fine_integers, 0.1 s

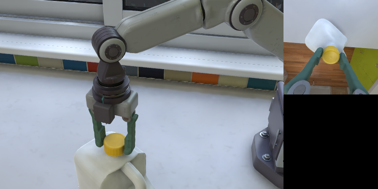R 453 285 286, 0 3 -100, -98 18 1, 46. Camera 312 750 778, 14 -78 -61, -98 -18 0
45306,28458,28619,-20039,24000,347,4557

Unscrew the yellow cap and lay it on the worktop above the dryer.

45219,28340,28610,-25248,18433,25,3590
